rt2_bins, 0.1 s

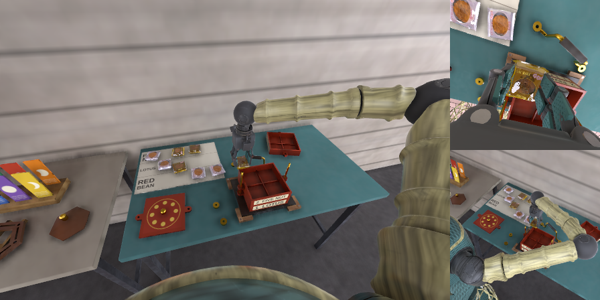R 656 -181 160, 1 0 -100, 7 -100 0, 51. Base. Head -10 41. Camera 133 -15 695, 74 -13 -66, -17 -98 0

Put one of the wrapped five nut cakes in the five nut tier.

0 118 117 125 128 127 127 144 128 128 128 128 128
